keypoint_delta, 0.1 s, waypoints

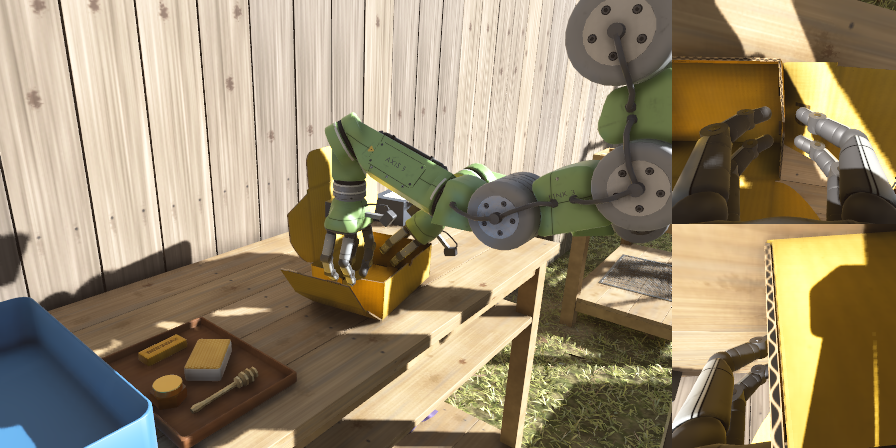R 128 446 1101, -61 73 31, -52 -7 -85, 3, tips 18 -11 144, 18 8 142, -18 9 144, -18 -10 142. L 24 396 890, 0 100 1, -53 1 -85, 26, tips 19 21 146, 18 -22 146, -18 -20 146, -18 21 146. Base. Camera 480, 0 32 95, 100 0 0

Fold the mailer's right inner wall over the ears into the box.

R500504500499500495503500503t500521489i500475485m500470481r500522488 L475467472499499494504499501t499500500i500499499m500500500r500500499 B500501500
